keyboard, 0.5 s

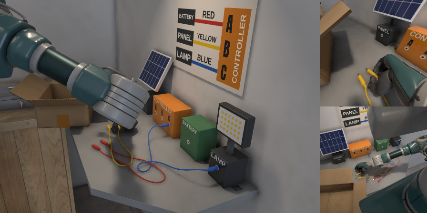R -160 503 957, -40 87 28, 56 -1 83, 3, tips 18 32 106, 18 58 108, 6 44 74, -10 40 66, -21 39 59. Base. Camera 1410, 1 38 92, 100 -3 0

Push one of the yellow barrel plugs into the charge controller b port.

> d9 r39 w2 k1 e7 x3 thumb 2 14 -7 index 2 -12 -9 middle 0 0 -5 ring 0 0 -4 little 2 0 -4
